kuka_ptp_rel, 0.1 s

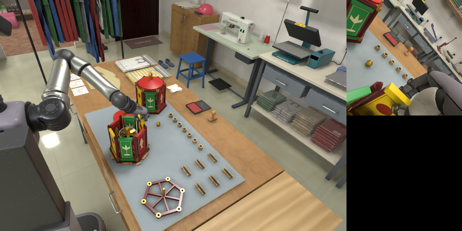R joints 111 4 -77 138 -50 52 99, 184 -506 185, 4 -4 -100, 15 -99 5, 4, tips 12 29 104, 19 45 104, 5 47 105, -8 36 47. Torso joints 832. Base. Camera -678 -357 931, 73 -27 -63, -31 -95 5

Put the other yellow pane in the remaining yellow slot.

PTP_REL {A1 -0.13, A2 0.06, A3 0.17, A4 0.02, A5 0.27, A6 0.04, A7 -0.12}
GRIP(0.0)
